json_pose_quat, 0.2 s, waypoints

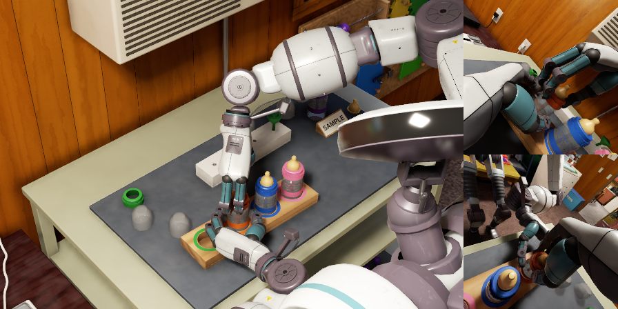R 636 -114 123, -1 -2 -100, -56 83 -1, 43, tips 21 25 153, 30 88 155, 6 88 155. L 632 -107 74, 70 -68 -22, -70 -72 0, 44, tips 23 -25 153, 30 -90 155, 6 -89 154. Base. Camera -217 691 1269, 56 -51 -66, -67 -74 1
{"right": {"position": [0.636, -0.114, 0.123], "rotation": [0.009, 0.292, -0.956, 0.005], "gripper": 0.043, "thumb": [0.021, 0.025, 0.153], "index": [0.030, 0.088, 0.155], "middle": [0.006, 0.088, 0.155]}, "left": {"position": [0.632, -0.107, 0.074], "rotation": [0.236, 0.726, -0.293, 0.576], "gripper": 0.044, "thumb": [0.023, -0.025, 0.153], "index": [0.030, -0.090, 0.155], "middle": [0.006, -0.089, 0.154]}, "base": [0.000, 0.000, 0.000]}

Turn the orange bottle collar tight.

{"right": {"position": [0.636, -0.113, 0.122], "rotation": [0.004, 0.074, -0.997, -0.001], "gripper": 0.028, "thumb": [0.024, 0.057, 0.145], "index": [0.029, 0.065, 0.149], "middle": [0.007, 0.077, 0.151]}, "left": {"position": [0.631, -0.108, 0.074], "rotation": [0.235, 0.726, -0.292, 0.577], "gripper": 0.030, "thumb": [0.025, -0.056, 0.144], "index": [0.029, -0.067, 0.149], "middle": [0.006, -0.077, 0.151]}}
